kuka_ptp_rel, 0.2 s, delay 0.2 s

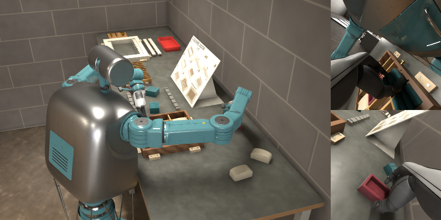R joints 104 47 -87 70 104 -58 -27, 669 -271 42, 1 -1 -100, 70 72 0, 35, tips 15 12 124, 15 81 126, 7 43 74. L joints 100 39 -81 129 113 -55 -40, 329 13 77, 2 -21 -98, 53 83 -16, 16, tips 16 -25 124, 15 -68 125, 6 -44 63. Torso joints 176. Base. Camera -568 -1072 978, 60 61 -52, 71 -70 -2

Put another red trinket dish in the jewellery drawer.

R: PTP_REL {A1 0.10, A2 0.00, A3 -0.03, A4 0.13, A5 -0.09, A6 -0.02, A7 0.17}
R: GRIP(23.9)
R: SET_thumb({thumb_x 0.1, thumb_y 3.2, thumb_z 0.0})
R: SET_index({index_x 0.0, index_y -4.5, index_z 0.0})
L: PTP_REL {A1 3.61, A2 -3.77, A3 -2.88, A4 -2.32, A5 0.69, A6 -2.63, A7 3.45}
L: GRIP(1.2)
